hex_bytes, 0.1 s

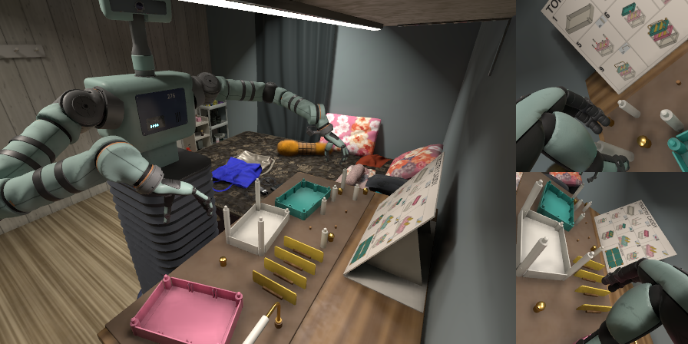R -175 353 494, 8 100 3, 96 -9 28, 81, tips 13 -10 103, 18 89 104, 3 90 105. L 303 415 939, -1 100 1, -90 -1 43, 38, tips 13 -14 104, 18 -64 106, 4 -64 105. Base. Camera 1374, -1 44 90, 100 2 0

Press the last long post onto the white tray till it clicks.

80080080080080080000080080080080080080080080080075C74C83380381B72685A800800800800800800800800800800800800
